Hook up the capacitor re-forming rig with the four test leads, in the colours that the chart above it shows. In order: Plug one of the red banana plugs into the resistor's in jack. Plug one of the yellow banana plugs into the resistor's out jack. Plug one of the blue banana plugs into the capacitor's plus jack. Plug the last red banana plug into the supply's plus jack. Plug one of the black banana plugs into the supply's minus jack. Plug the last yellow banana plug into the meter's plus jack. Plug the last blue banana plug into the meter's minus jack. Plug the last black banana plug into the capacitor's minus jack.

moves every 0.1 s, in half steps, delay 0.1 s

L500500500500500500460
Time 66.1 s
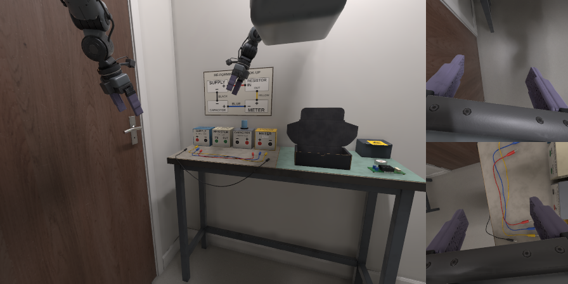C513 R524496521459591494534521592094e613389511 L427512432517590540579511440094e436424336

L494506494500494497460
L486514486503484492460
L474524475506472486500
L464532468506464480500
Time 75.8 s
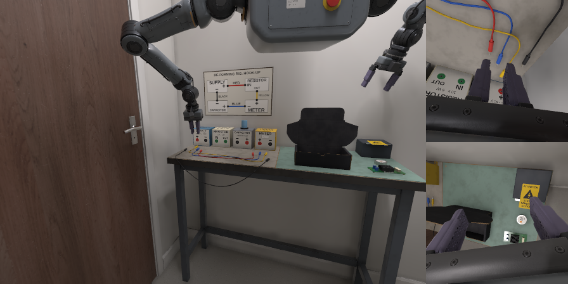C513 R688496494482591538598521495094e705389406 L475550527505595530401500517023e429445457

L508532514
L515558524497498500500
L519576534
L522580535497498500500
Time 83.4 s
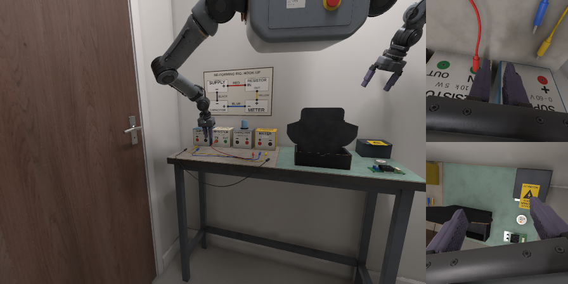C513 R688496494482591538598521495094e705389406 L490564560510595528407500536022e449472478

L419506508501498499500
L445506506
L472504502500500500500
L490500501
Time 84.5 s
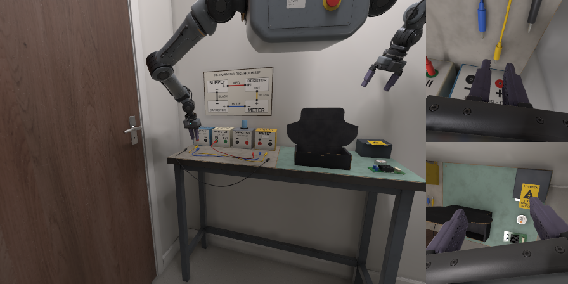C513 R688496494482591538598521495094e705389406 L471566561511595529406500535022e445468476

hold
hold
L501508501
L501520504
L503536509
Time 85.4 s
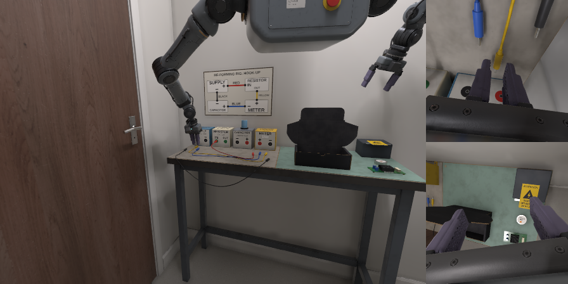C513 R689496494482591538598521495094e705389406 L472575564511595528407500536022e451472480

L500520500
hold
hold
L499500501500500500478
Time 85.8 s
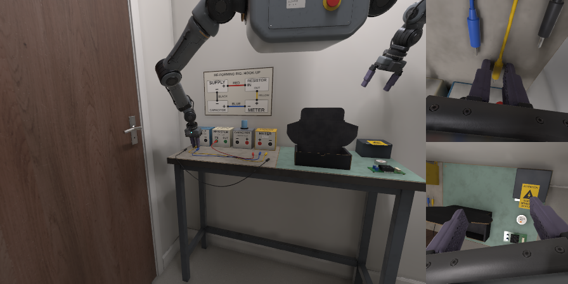C513 R689496494482591538598521495094e705389406 L472579564511595528407500536022e453474481

hold
hold
hold
hold
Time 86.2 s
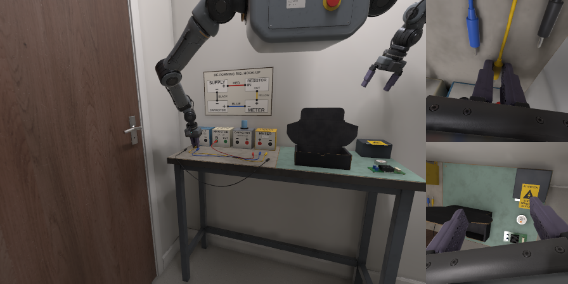C513 R688496494482591538598521495094e705389406 L472579564511595528407500536012e453474481

hold
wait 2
L500486500
L501468499
L506444497
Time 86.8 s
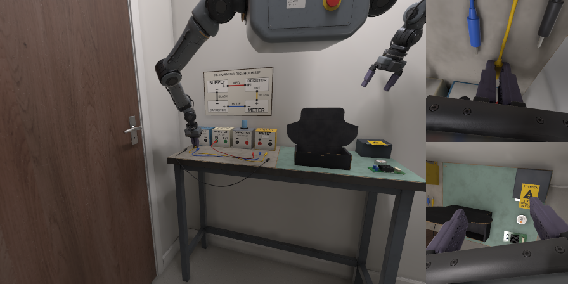C513 R689496494482591538598521495094e705389406 L472578564511595528407500536011e452474481

L517432492
L543442484
L569466473
L586486468
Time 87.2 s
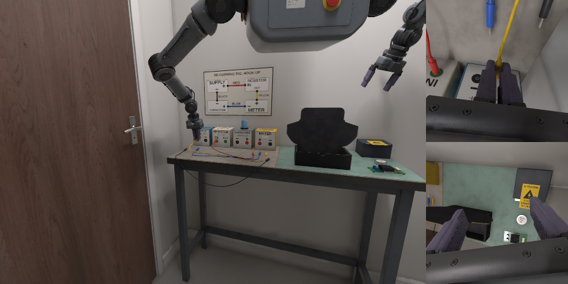C513 R688497494482591538598521495094e705389406 L477565562511595528407500536011e447469477

L593496467
L594500466
L593502464e518520505
L587502470
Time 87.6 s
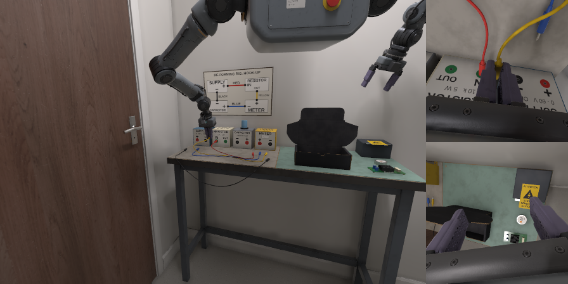C513 R688496494482591538598521495094e705389406 L497563555511595528407500536011e449473476

L576506475
L554524484
L528540498
L512534513
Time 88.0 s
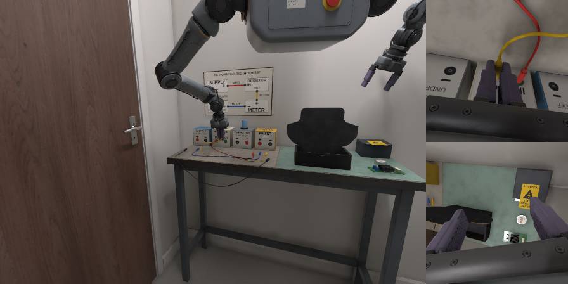C513 R689496494482591538598521495094e705389406 L513566549511595528407500536011e454478477

L509518519
L505506514
hold
hold
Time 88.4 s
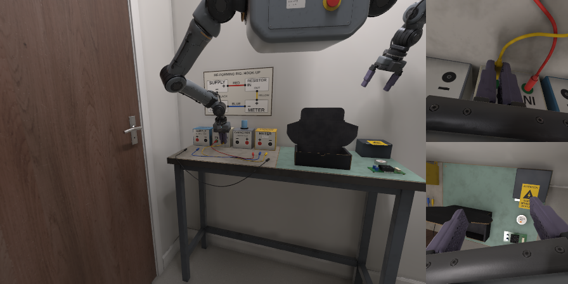C513 R689496494482591538598521495094e705389406 L515571552511595528407500536011e458481479

L500500500
hold
L501500504
L503500509
L504500510
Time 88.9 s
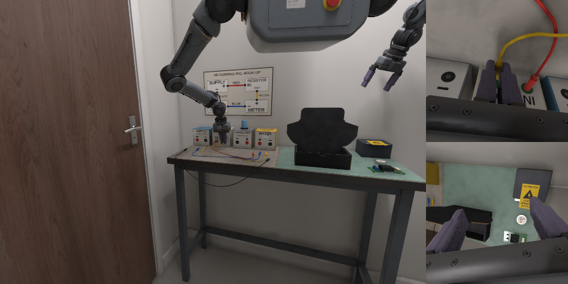C513 R688496494482591538598521495094e705389406 L515571553511595528407500536011e458481480

L504500507
L503500506
hold
hold
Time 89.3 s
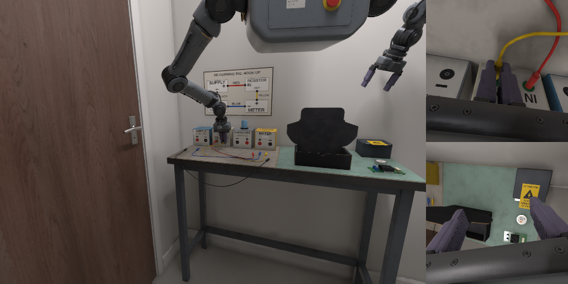C513 R688497494482591538598521495094e705389406 L516571554511595528407500536011e460481481

L504500510
L508498517
L509496521504498499500
L509494524507498499500
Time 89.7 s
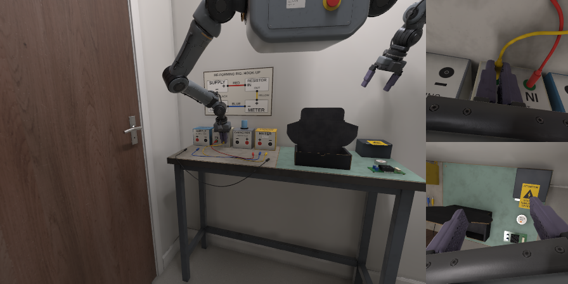C513 R688497494482591538598521495094e705389406 L516571555511595528407500536011e461481482

L512490530509500497500
L515486536510500496500
L512486530
hold
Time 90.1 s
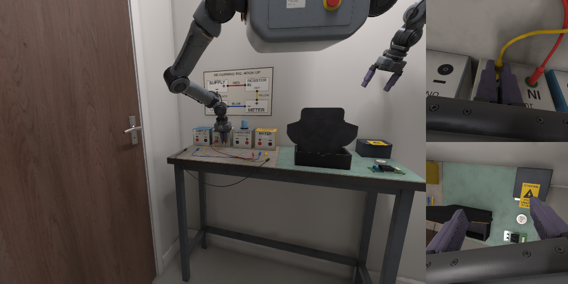C513 R688497494482591538598521495094e705389406 L517571557511595529407499536011e461482482

L505492514503500497500
L500498500499500499500
L500500497
L500500497500500500500
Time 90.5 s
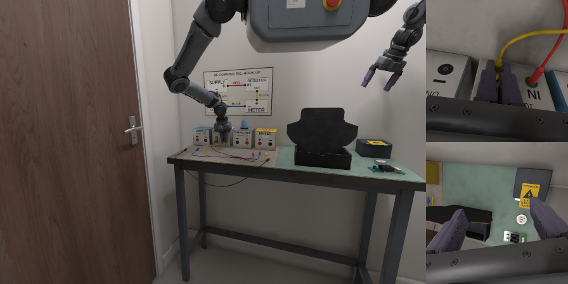C513 R688496494482591538598521495094e705389406 L517571557511595529407500536011e461482482

hold
hold
L501500499500500500512
hold
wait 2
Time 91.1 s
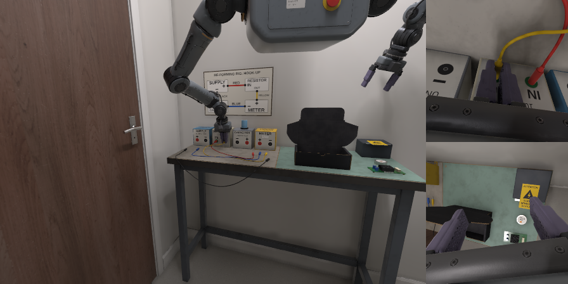C513 R688496494482591538598521495094e705389406 L517571557511595529406500535012e461482482

L499500499
hold
L497492497
L496480493
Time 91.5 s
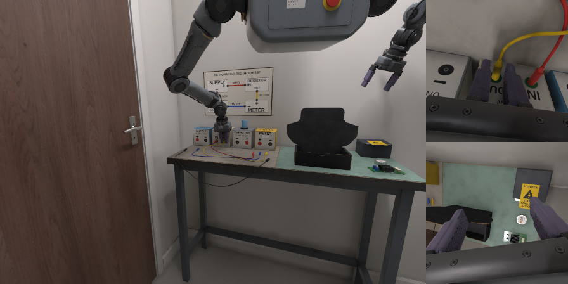C513 R688496494482591538598521495094e705389406 L517571556511595529406500535023e461482482

L485468487
L465462481497498500500
L440472477497496500500e452468479
L417492479500494500500e447464470
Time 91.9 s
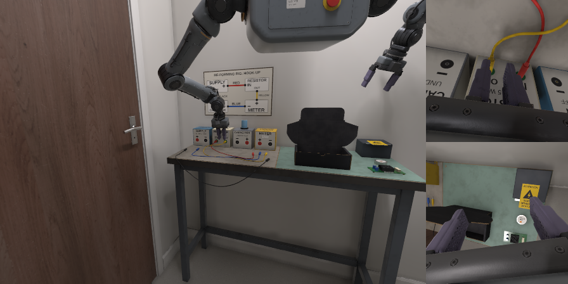C513 R689496494482591538598521495094e705389406 L511564553511595528406500535023e456479479

L404504481500492500500
L401506480500492500500
L404506483500494500500
L406508482499494501500
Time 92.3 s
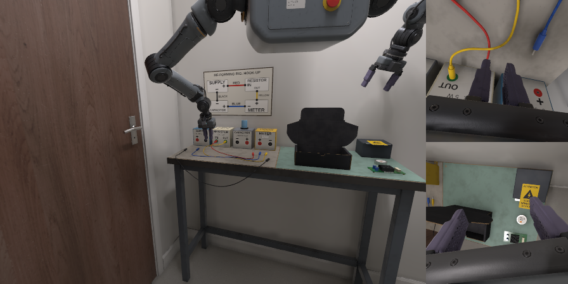C513 R688496494482591538598521495094e705390406 L490564548509595529404500529023e445471472

L421506487499494501500
L448504492500496500500
L472504494
L490502498500498500500
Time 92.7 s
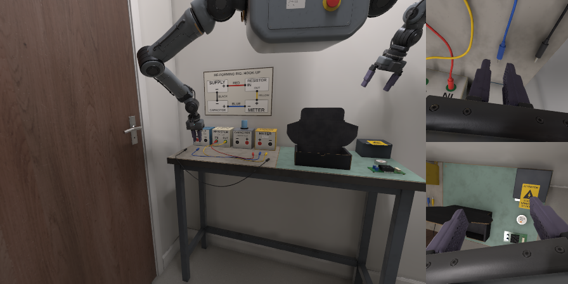C513 R688496494482591538598521495094e705390406 L475565546507596528403500526023e439465467

L497500500
hold
hold
L501508504
L501520507500502500500
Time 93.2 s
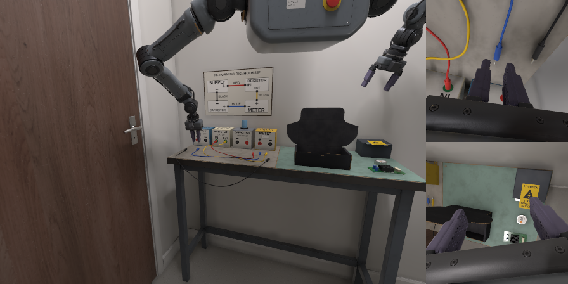C513 R688496494482591538598521495094e705390406 L474565546507596529403500525023e439464466

L503536509
L503546511500502500500
L503542509
L501532504
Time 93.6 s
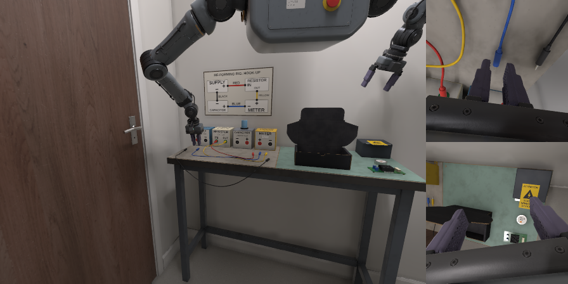C513 R688496494482591538598521495094e705390406 L475573548508596528404500526023e442469468

L499526501
L500520500
L500512500
hold
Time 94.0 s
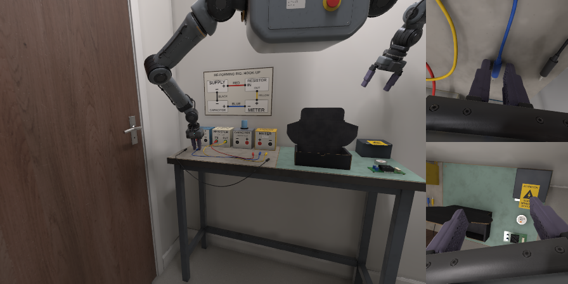C513 R688496494482591538598521495094e705390406 L475579548508596528404500527023e445473469

hold
L500500500500500500478
hold
hold
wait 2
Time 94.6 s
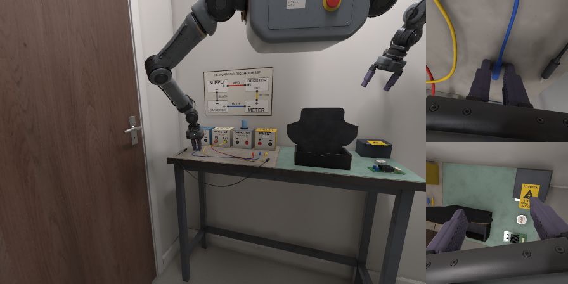C513 R688496494482591538598521495094e705390406 L475579548508596528404500527019e445473469

hold
hold
hold
L500484500
L500466500
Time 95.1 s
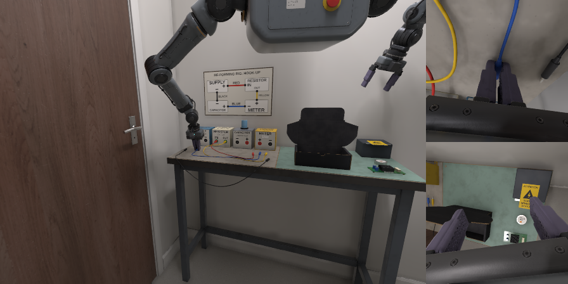C513 R689496494482591538598521495094e705390406 L475579548508596528404500527011e445473469

L507442499500502500500
L524428496500504500500e477464499
L551444493500504500500
L578470486499504499500
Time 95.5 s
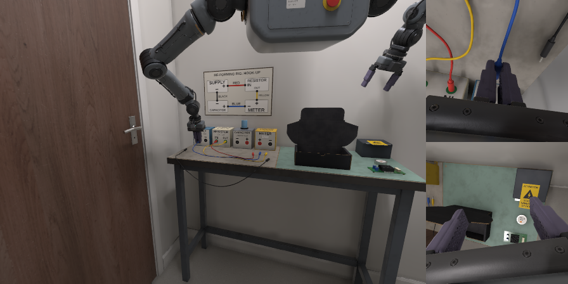C513 R688496494482591538598521495094e705389406 L479566548508595529404499528011e441467468

L598488481
L602496483500502500500
L602500483500504500500
L602500483500504500500
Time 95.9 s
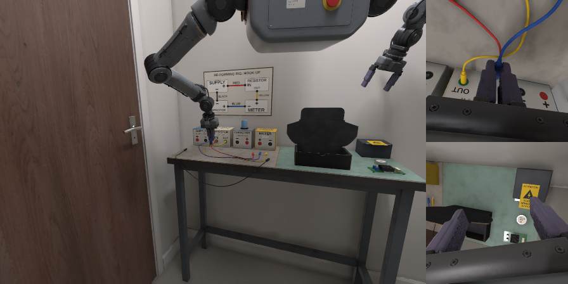C513 R688496494482591538598521495094e705389406 L500563544509596528405500530011e445471470

L601500484500504500500
L602500483e547536527
L601500481500502500500
L599500483500504500500
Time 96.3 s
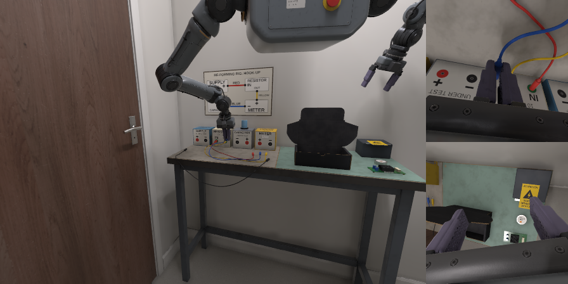C513 R688497494482591538598521495094e705389406 L523563540510596528406500533011e454480475

L597502483
L588506485500504500500
L561522494
L534538504
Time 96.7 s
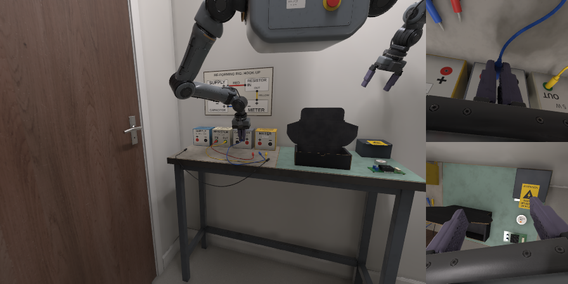C513 R689496494483591538598521495094e705389406 L543565537511596528407500536011e467488479

L517534515
L511520520
L505508514
hold
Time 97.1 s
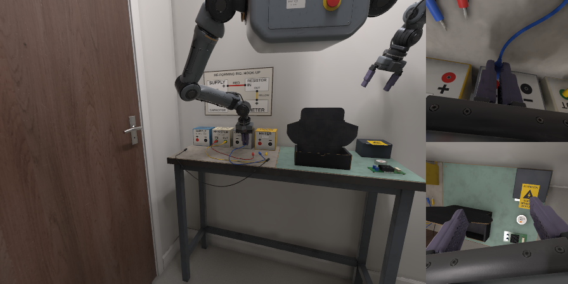C513 R688496494482591538598521495094e705389406 L547571540511596528407500536011e473490481

hold
hold
L501500504
L503500509
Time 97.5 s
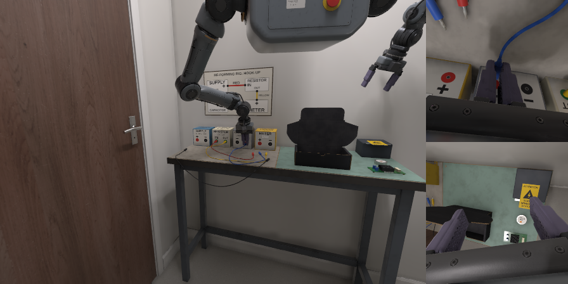C513 R688496494482591538598521495094e705389406 L547571540511596528407500536011e473490481

L504498510
L503498509
L501500507
hold
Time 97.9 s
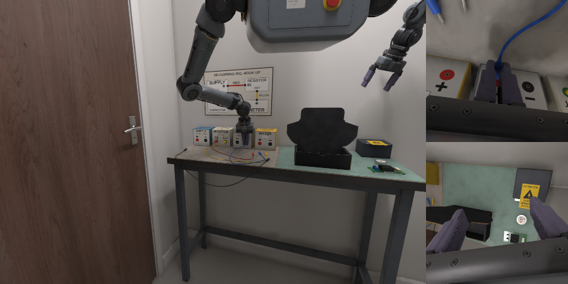C513 R688496494482591538598521495094e705389406 L548571542510596527407500536011e474490482

L501498501
hold
L503498503
L504498510
L508498517e507494513
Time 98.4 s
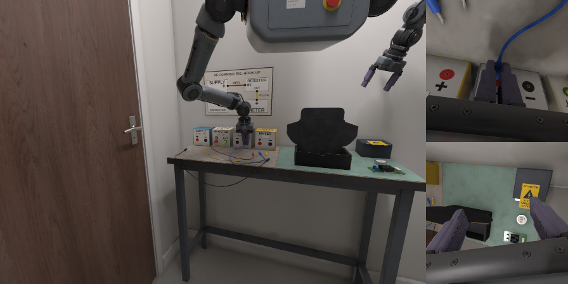C513 R688497494482591538598521495094e705389406 L548571542510596527407500536011e475490483

L508496523504500499500
L511492526506500497500
L512490530509500495500
L515486536510498496500
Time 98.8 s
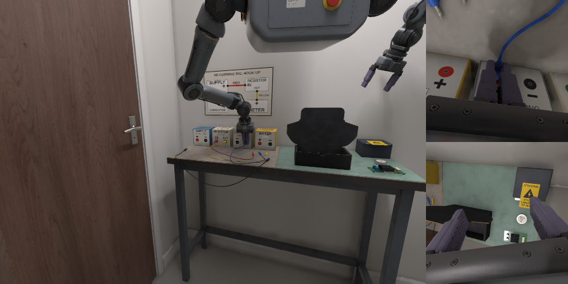C513 R688497494482591538598521495094e705389406 L548571544510596528407500536011e476490484

L512486533510498496500
L511486526507500496500
L505492514503500497500
L500498500497500500500
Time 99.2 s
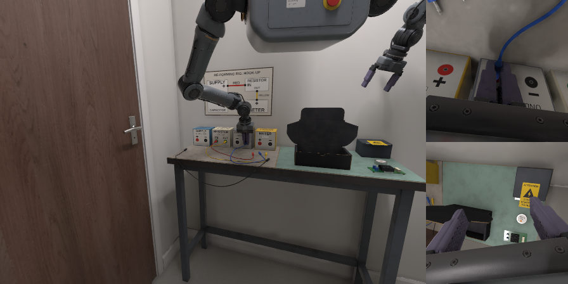C513 R688497494482591538598521495094e705389406 L549571545511595529407500536011e476490485

L500498497
L500500497
hold
hold
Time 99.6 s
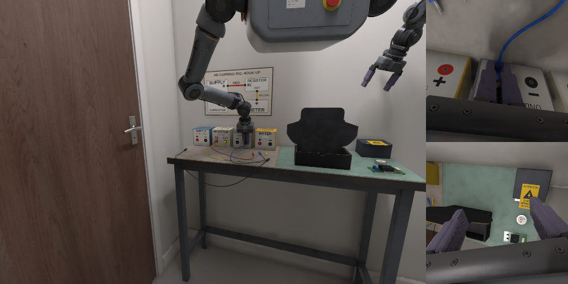C513 R689496494482591538598521495094e705389406 L549571545510596528407500536011e476490485

L500500497500500500512
hold
hold
hold
hold
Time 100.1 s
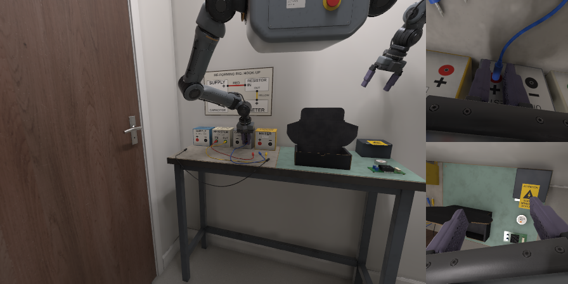C513 R688496494482591538598521495094e705389406 L549571544510595528407500536023e476490484

hold
L499492499
L496480493
L496470479500498500500
L500464459500494500500
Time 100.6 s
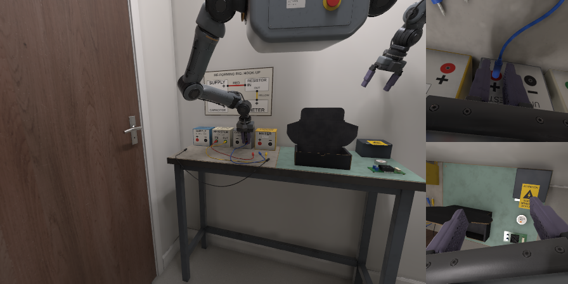C513 R688496494482591538598521495094e705389406 L548569544511595528407500536023e475490484

L506474436499490499500e489510474
L512494420500484500500e492516466
L516506410499480501500e498520458
L519510410500480500500e501520455
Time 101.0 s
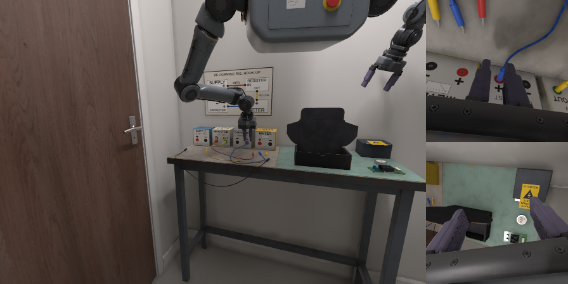C513 R688497494482591538598521495094e705390406 L549564531508595529404500528023e472492478

L515508428500486500500e499516465
L508506451500490500500e498510477
L506502475500494500500e500504489
hold
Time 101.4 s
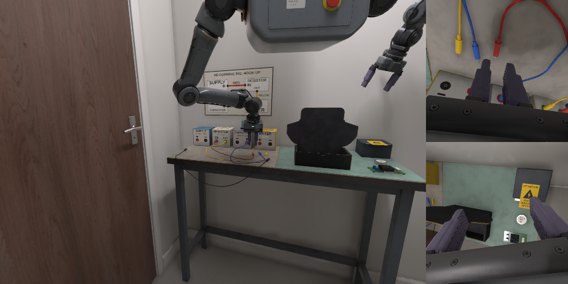C513 R688497494482591538598521495094e705390406 L553565515505595529401500517023e472495470

hold
hold
L500500500
L500502500
L500510503
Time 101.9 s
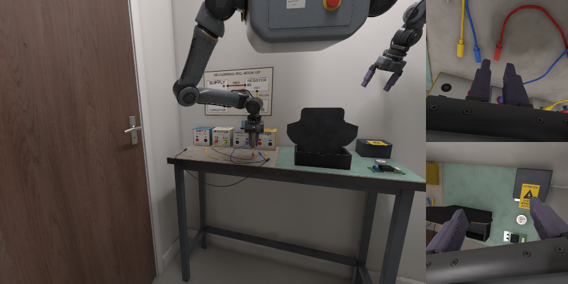C513 R688496494482591538598521495094e705389406 L553565513505596529401500516023e472496469

L500520506
L501534510
L501544513
L501542510
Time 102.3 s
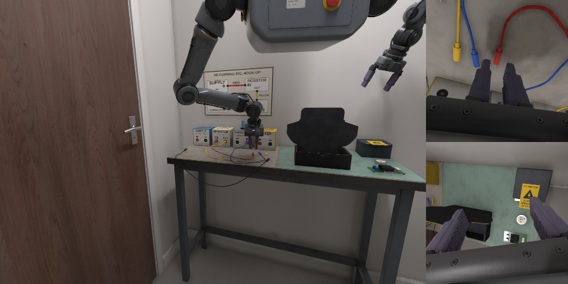C513 R688496494482591538598521495094e705389406 L553571515504596529401500516023e472494472

L500534506
L500526500
L500520500
L500512500
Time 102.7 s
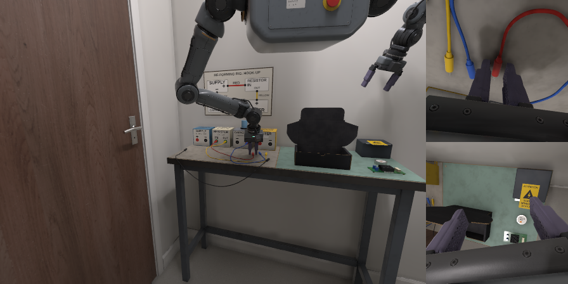C513 R688496494482591538598521495094e705389406 L553579516504596529401500516023e473493475

hold
hold
L500500500500498500478
hold
hold
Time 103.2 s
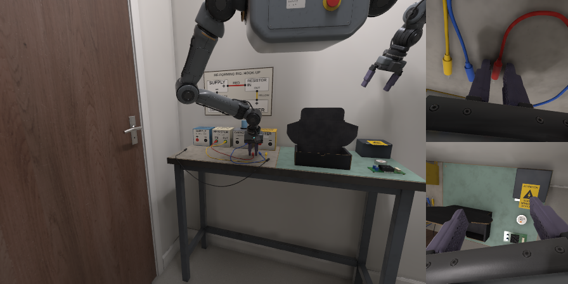C513 R688496494482591538598521495094e705389406 L553579516504596529401500515023e473493475

hold
hold
hold
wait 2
L500484500500502500500
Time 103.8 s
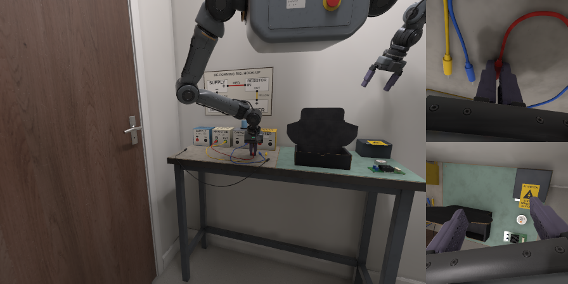C513 R688496494482591538598521495094e705389406 L553580516504596529401500515010e473493475

L499464499e492496497
L490440504500504500500
L478428515500506500500
L451446530500506500500
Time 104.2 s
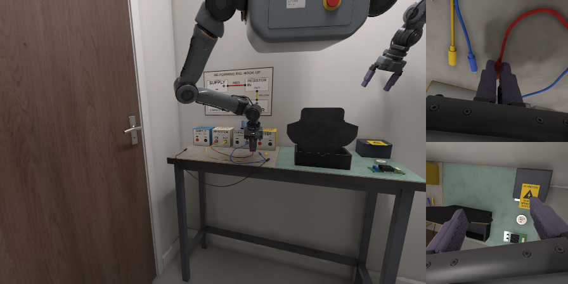C513 R689496494482591538598521495094e705389406 L552572516505596529401500517010e471493474

L425472543499506501500
L411488551499506501500
L409496556500506500500e442454508
L408500554e445452508
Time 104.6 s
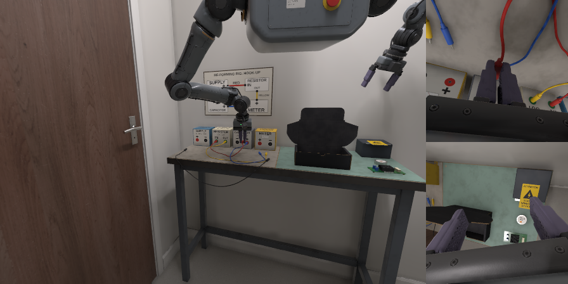C513 R688496494482591538598521495094e705389406 L538564525506596528402500522010e462488472

L408500554500504500500
L410500553500506500500
L409500556500506500500
L408500554500506500500
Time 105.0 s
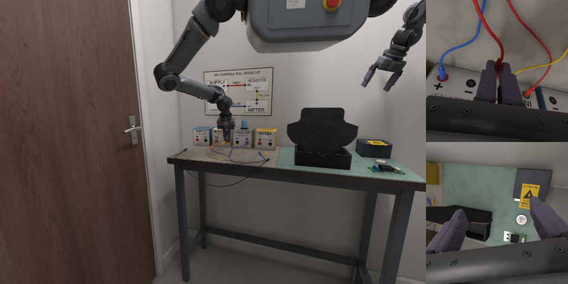C513 R688496494482591538598521495094e705390406 L517564537508596528403500526010e452478473

L410498553501506501500
L408500554501506501500
L408500554500504500500
L410498553500504500500
